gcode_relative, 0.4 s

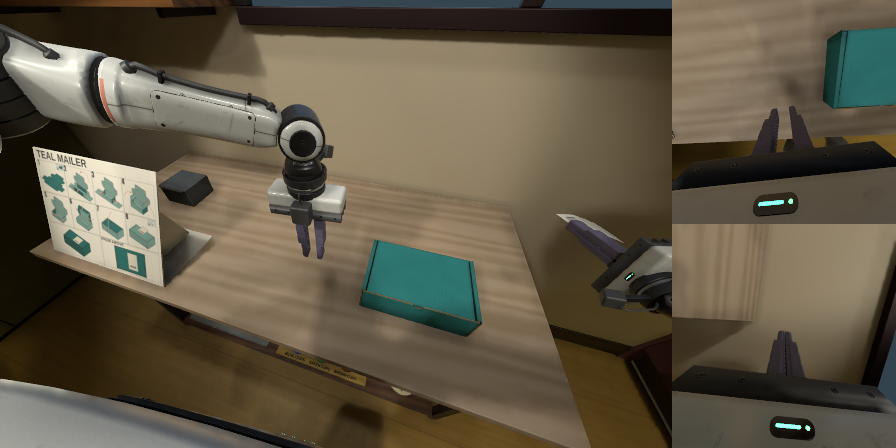R 623 -456 168, 98 13 -16, 16 2 99, 0. L 440 128 153, -1 0 -100, 0 -100 0, 20. Base. Head 12 45. Camera 150 17 542, 69 15 -71, 21 -98 0

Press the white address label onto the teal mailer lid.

T1 G91 G1 X0.5 Y0.9 Z-0.1
T2 G91 G1 X-0.1 Y0.9 Z-0.2
M100 (base) 2.9 0.0 -7.2
